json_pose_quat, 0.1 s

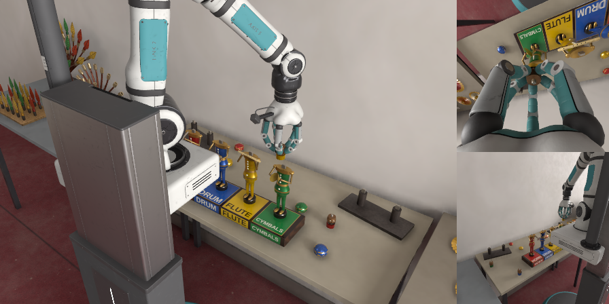R 345 -188 304, 0 0 -100, 96 28 -1, 23, tips 0 -18 146, 20 -6 146, 12 17 146, -11 16 146, -17 -5 146. Base. Camera -527 -656 905, 67 51 -53, 60 -80 0
{"arm": {"position": [0.345, -0.188, 0.304], "rotation": [0.000, -0.601, -0.799, 0.003], "gripper": 0.023, "thumb": [0.000, -0.018, 0.146], "index": [0.020, -0.006, 0.146], "middle": [0.012, 0.017, 0.146], "ring": [-0.011, 0.016, 0.146], "little": [-0.017, -0.005, 0.146]}, "base": [0.000, 0.000, 0.000]}

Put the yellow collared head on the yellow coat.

{"arm": {"position": [0.356, -0.130, 0.315], "rotation": [0.002, -0.520, -0.854, -0.001], "gripper": 0.008, "thumb": [0.000, -0.004, 0.137], "index": [-0.002, 0.001, 0.133], "middle": [0.000, 0.000, 0.134], "ring": [0.001, 0.000, 0.134], "little": [0.005, 0.001, 0.132]}}
